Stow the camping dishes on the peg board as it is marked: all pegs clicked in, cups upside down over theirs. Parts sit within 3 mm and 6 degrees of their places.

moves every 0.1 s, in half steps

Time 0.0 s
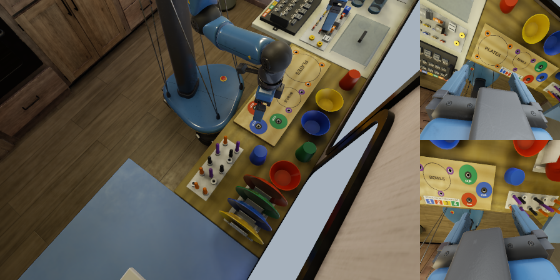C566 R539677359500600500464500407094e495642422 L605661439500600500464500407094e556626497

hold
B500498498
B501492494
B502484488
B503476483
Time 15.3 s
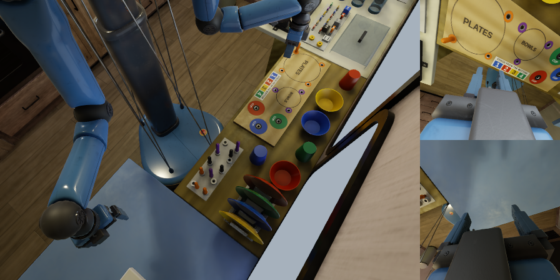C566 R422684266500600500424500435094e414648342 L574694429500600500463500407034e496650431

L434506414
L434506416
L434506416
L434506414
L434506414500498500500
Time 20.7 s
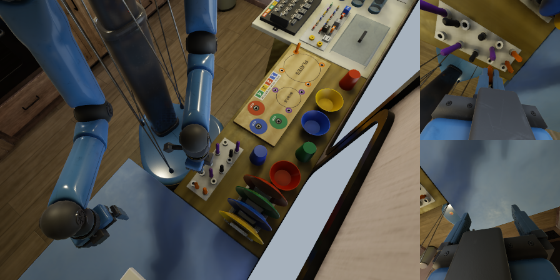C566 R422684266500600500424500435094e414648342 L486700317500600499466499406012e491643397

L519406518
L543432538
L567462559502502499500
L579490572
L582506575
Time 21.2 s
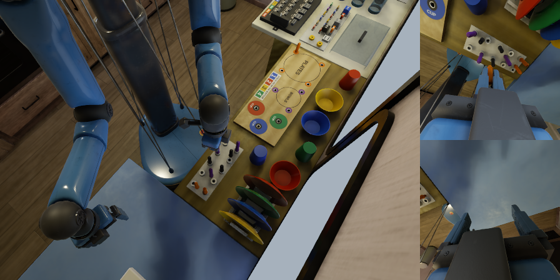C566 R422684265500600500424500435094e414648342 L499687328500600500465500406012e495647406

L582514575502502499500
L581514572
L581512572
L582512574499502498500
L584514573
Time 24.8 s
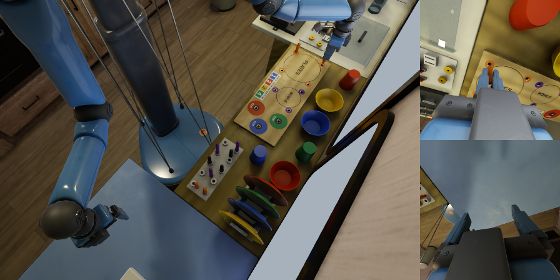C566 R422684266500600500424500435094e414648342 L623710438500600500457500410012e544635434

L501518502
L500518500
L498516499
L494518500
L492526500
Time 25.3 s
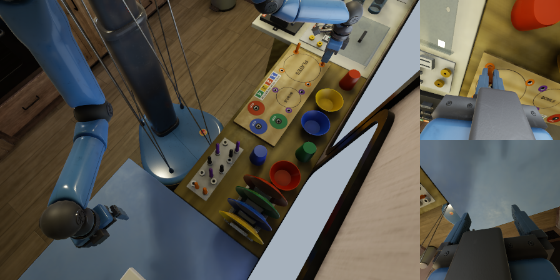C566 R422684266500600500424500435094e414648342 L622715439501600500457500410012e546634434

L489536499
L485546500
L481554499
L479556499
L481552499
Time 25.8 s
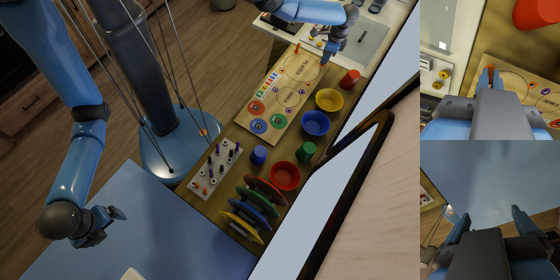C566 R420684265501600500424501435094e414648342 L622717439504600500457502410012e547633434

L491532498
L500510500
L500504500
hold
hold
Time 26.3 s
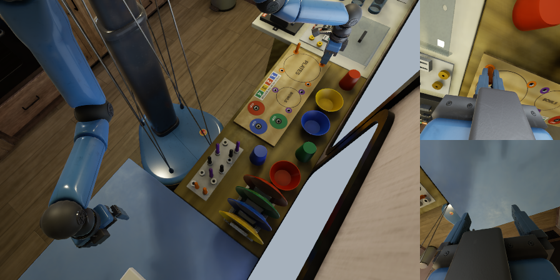C566 R422684266500600500424500435094e414648342 L623717439500600500457500410012e547633434

hold
L500504500500500500522
hold
hold
hold
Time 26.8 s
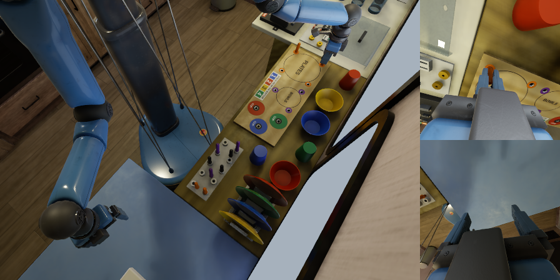C566 R422684266500600500424500435094e414648342 L623717439500600500457500410012e547633434

hold
hold
L500494500
L500476500
L498454499
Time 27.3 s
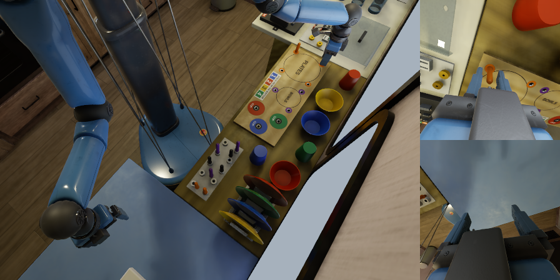C566 R422684266500600500424500435094e414648342 L623715439500600500457500410034e546634434

L495430497
L492414492501498502500
L472418472501492502500
L452434453500488500500
L436464438500484500500
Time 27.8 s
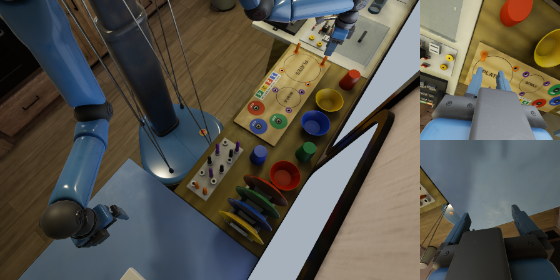C566 R422684266500600500424500435094e414648342 L617695433501600500462501408034e536639432

L427488428499480502500
L422502425499480502500
L422506425500480500500
L422506425500480500500
L425506427499480502500
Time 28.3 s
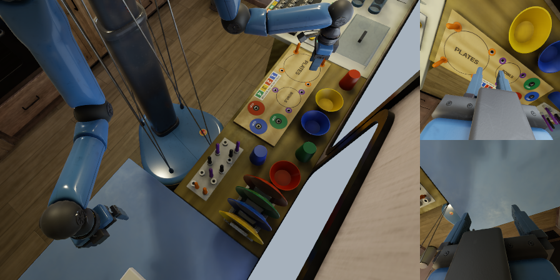C566 R422684266500600500424500435094e414648342 L596694412501600501480501402034e518647427

L425506427499480502500
L424506425500480500500
L425506427500480500500
L425504427498480501500
L425504427498480501500
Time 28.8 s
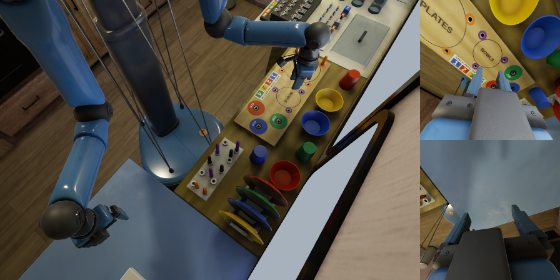C566 R422684266500600500424500435094e414648342 L575695392501600501499501400034e504649426

L424506425498480501500
L424506425498480501500
L424506425499480502500
L425506427499480502500
L425506427498480501500
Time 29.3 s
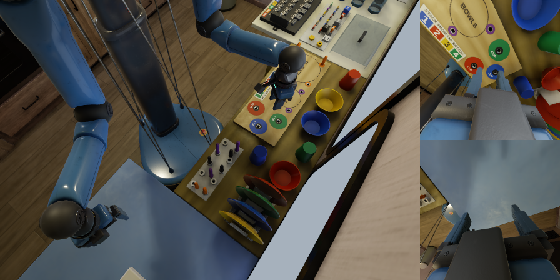C566 R422684266500600500424500435094e414648342 L554696371500600500519500402034e498650427

L426504424498480501500
L424504425501480502500
L424506425501480502500
L426506424498480501500
L429504426498480501500
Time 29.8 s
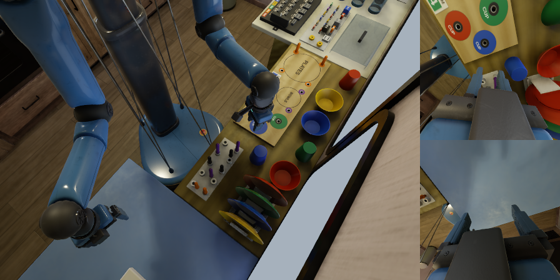C566 R422684266500600500424500435094e414648342 L535698353500600501535501406034e498650422

L432504431498482501500
L446502444498486501500
L463502460499490502500
L480502480
L494500493500498500500
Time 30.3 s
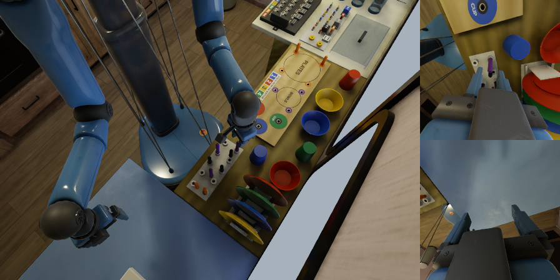C566 R422684265500600500424500435094e414648342 L520699338500600500548500412034e498648415

hold
hold
hold
L500522500
L502544499
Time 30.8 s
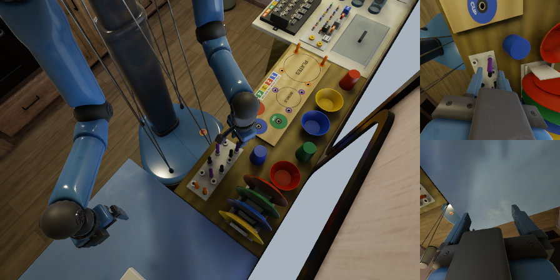C566 R422684266500600500424500435094e414648342 L520699338500600500548500412034e498648414

L502558501
L500560500
L500550500
L500536500
L500520500
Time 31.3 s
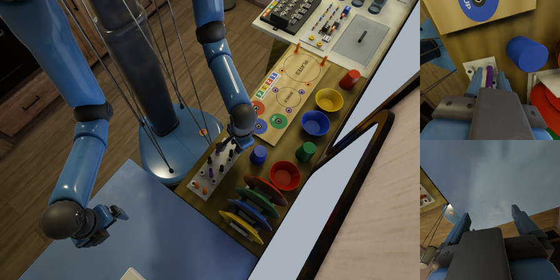C566 R422684266500600500424500435094e414648342 L521715338500600501548500412034e499648414

hold
hold
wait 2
L501500502500500500466
hold
hold
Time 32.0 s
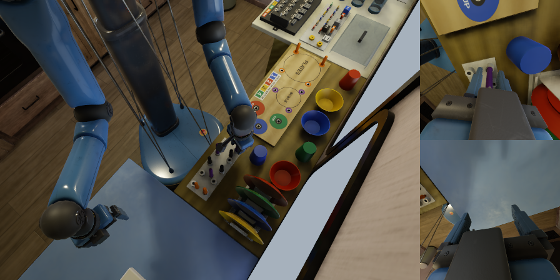C566 R422684266500600500424500435094e414648342 L521716338500600500548500412033e499648414

hold
hold
hold
hold
hold
L500482500
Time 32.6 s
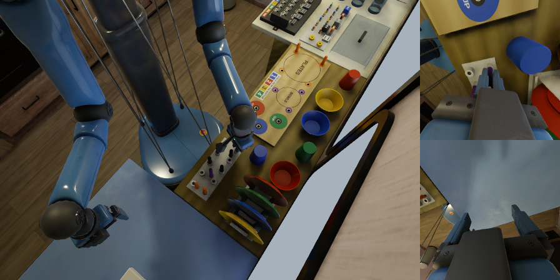C566 R422684266500600500424500435094e414648342 L521715338500600500548500412012e499648414

L502466501500502500500
L519464516500508500500
L538470535500516500500
L558482553500524500500
L571494564500528500500
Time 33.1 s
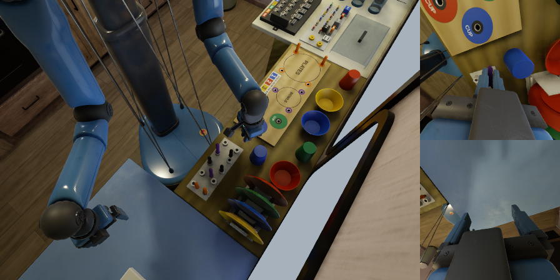C566 R422684266500600500424500435094e414648342 L531708347500600500535500406012e498649419

L578498568500530500500
L579498570502532499500
L578498568501532498500
L578498568499532498500
L578498568502532499500
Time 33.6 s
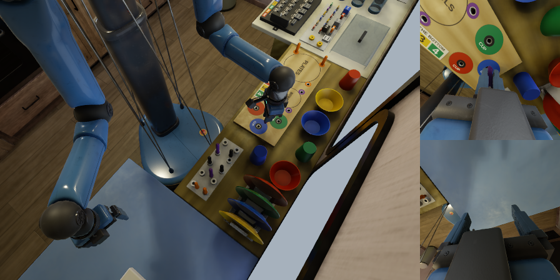C566 R422684266500600500424500435094e414648342 L552707366499600499505499400012e498650426

L578498568502532499500
L580498568501532498500
L581498570501532498500
L580498568500532500500
L578498568500532500500
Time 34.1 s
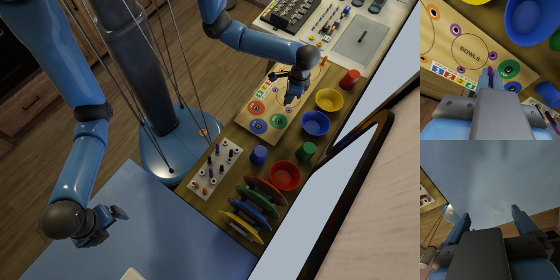C566 R422684266500600500424500435094e414648342 L574707385499600499475499403012e504649425

L580498568501532498500
L580498568501532498500
L573498563502530499500
L564500555502526499500
L540512535501516498500
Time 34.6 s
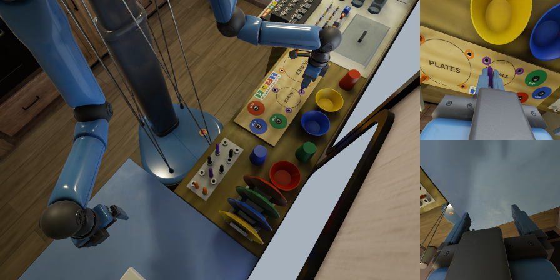C566 R422684266500600500424500435094e414648342 L593707402500600500450500414012e516647424

L518522514499506498500
L505518503500502500500
hold
hold
hold
hold
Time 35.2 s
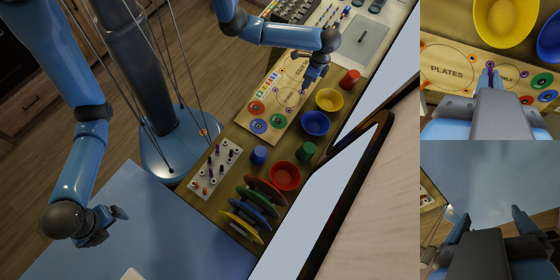C566 R422684266500600500424500435094e414648342 L594710403500600500448500415012e517647425

L500504500
L499510498
L499516498
L500518500
L498518501
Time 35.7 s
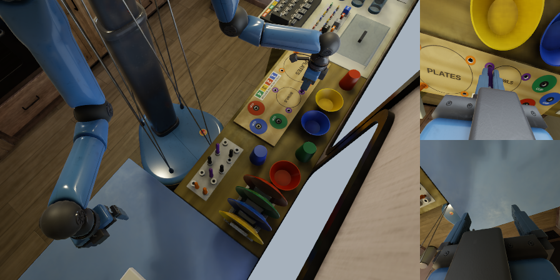C566 R422684266500600500424500435094e414648342 L594714403500600500448500415012e518647424

L494518502
L492524502
L490534503
L486540504
L483544507
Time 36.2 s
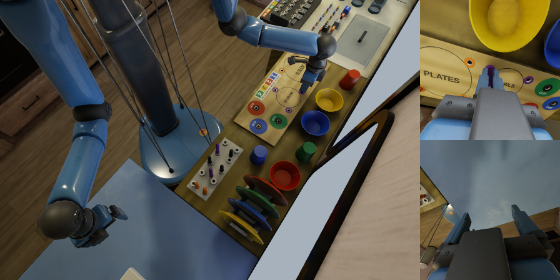C566 R421684266500600500424500435094e414648342 L594717403502600500448501414012e518646424

L483546507
L485544504
L492526502
L498508501
L500502500
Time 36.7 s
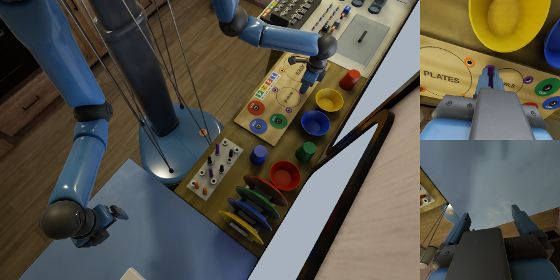C566 R422684266500600500424500435094e414648342 L594717403500600500448500415012e518647424

hold
hold
hold
L498502501500500500522
hold
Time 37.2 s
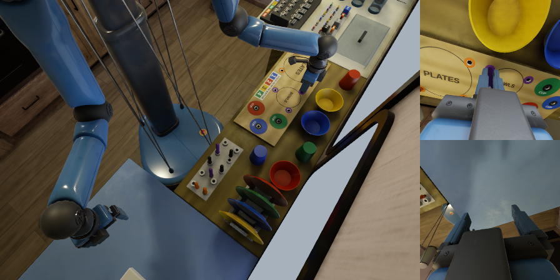C566 R422684266500600500424500435094e414648342 L594717403501600500448500415012e518647424

hold
hold
hold
hold
L502494499
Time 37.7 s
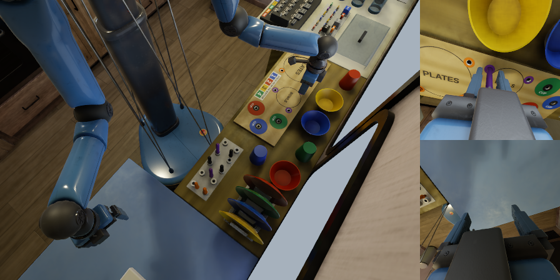C566 R422684266500600500424500435094e414648342 L594717403500600500448500415034e518647424

L500476500
L500452500
L500426500
L498404499
L492396494
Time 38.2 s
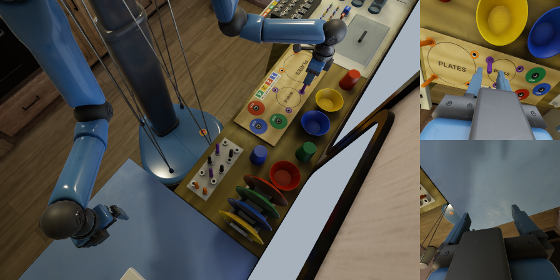C566 R422684266500600500424500435094e414648342 L594698402501600500448500415034e517647425

L486398485500502500500
L464422464501504502500
L441450441501506502500
L427478428500508500500
L422500423500508500500
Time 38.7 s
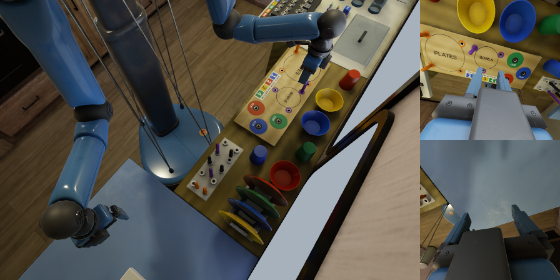C566 R422684266500600500424500435094e414648342 L580683389501600500444501417034e512648423

L421510422501508502500
L421510422501510502500
L421510422498510501500
L421510422498508501500
L421512422499508502500
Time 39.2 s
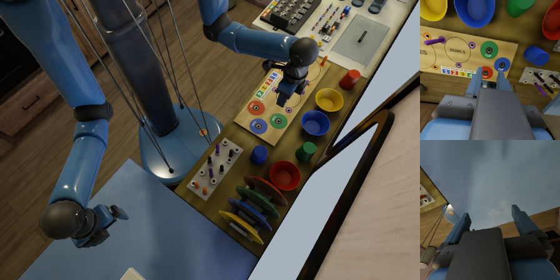C566 R422684266500600500424500435094e414648342 L558685367501600500437501422034e504649421

L421510422499508502500
L421510422500508500500
L421510422500508500500
L421510422499508502500
L421510422499510502500
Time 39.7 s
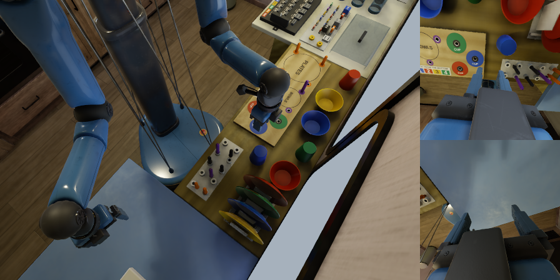C566 R422684266500600500424500435094e414648342 L537688346500600500431501428034e502648416

L421510422498510501500
L421510420498508501500
L421510420501508502500
L421510422501508502500
L421510422498508501500
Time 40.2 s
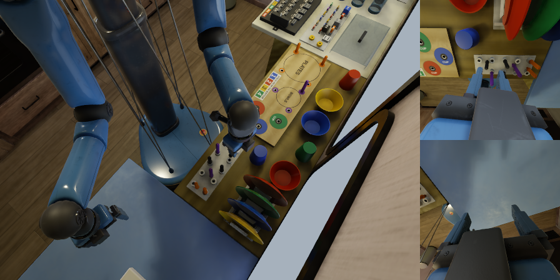C566 R422684266500600500424500435094e414648342 L517690326500600501426501433034e500645402

L421510422498510501500
L421508422498510501500
L421508422498508501500
L424512423500508500500
L430516430501508502500
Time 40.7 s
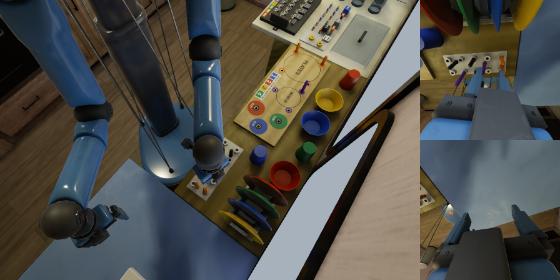C566 R422684266500600500424500435094e414648342 L496693305501600501421501439034e494637384

L452526453
L477534477498502501500
L492524494
hold
hold
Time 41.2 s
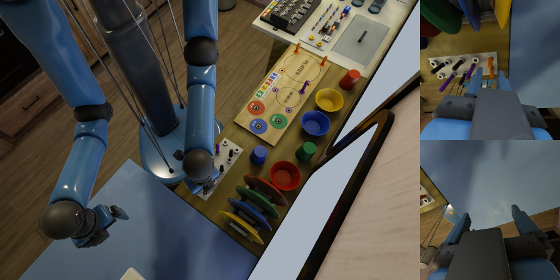C566 R422684266500600500424500435094e414648342 L489699298500600500419500441034e492632377

L500500500
hold
hold
hold
hold
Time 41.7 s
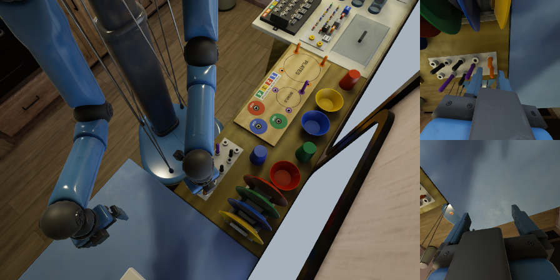C566 R422684265500600500424500435094e414648342 L489699298500600500419500441034e492632377

L502520499
L502542499
L501556498
L499560498
L500550500
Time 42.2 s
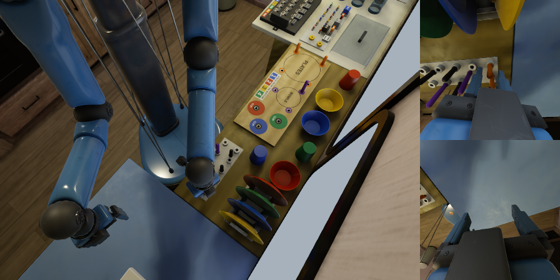C566 R422684266500600500424500435094e414648342 L489711298500600501419500441034e492630374

L501534502
L500516500
hold
hold
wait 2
L500500500500500500466
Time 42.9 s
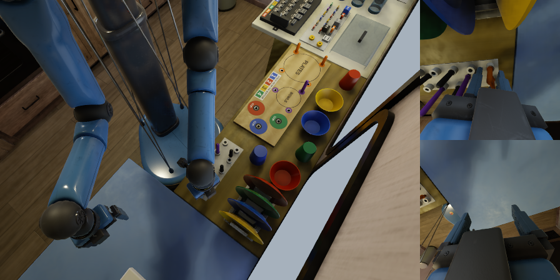C566 R422684266500600500424500435094e414648342 L489716298500600500419500441034e492629372

hold
hold
hold
hold
hold
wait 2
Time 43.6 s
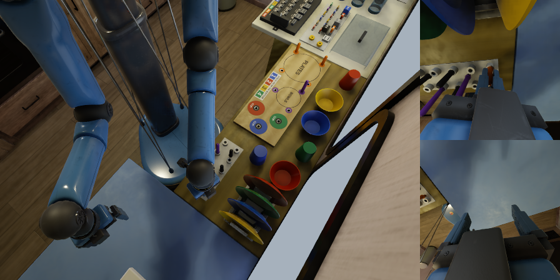C566 R422684266500600500424500435094e414648342 L489716298500600500419500441012e492628372

L500482500
L500460500
L500438500
L503424505
L523424525500498500500
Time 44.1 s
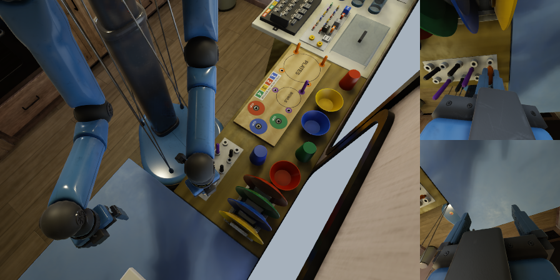C566 R422684266500600500424500435094e414648342 L490703298500600500419500441012e492632377

L544436548500494500500
L561466567502492499500
L572492576502492499500
L577506581502490499500
L577510581502490499500
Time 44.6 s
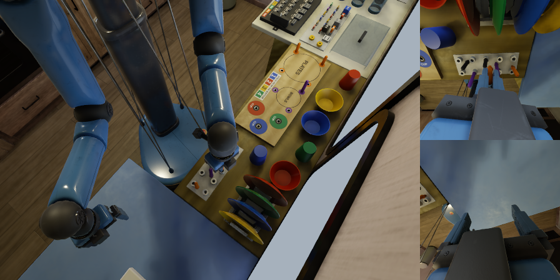C566 R422684266500600500424500435094e414648342 L506695316500600500424500436012e498642395

L575510579500490500500
L575510579500490500500
L575510579502492499500
L574508578502492499500
L575508579499490498500
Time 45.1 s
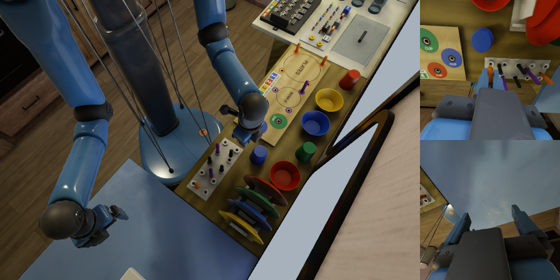C566 R422684266500600500424500435094e414648342 L527697338499600500429500429012e501648412

L575510579499490498500
L575510579502492499500
L575508579502490499500
L575508579502490499500
L573510582501490498500
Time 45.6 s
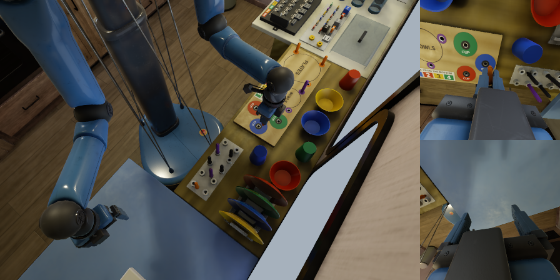C566 R422684266500600500424500435094e414648342 L546699358499600500436499423012e500650423

L570510585501490498500
L564508586500492500500
L561508589500492500500
L556508593501490498500
L548508597501490498500
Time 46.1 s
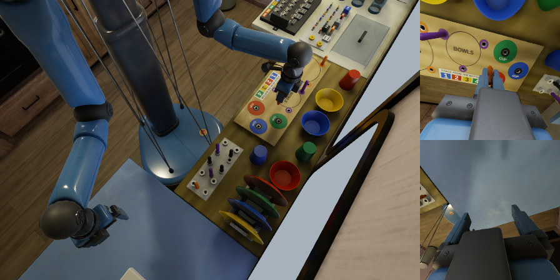C566 R422684266500600500424500435094e414648342 L565702385499600500444499417012e499650428

L543510600502490499500
L536510604502492499500
L528508606502492499500
L522508606502490499500
L520508606502492499500
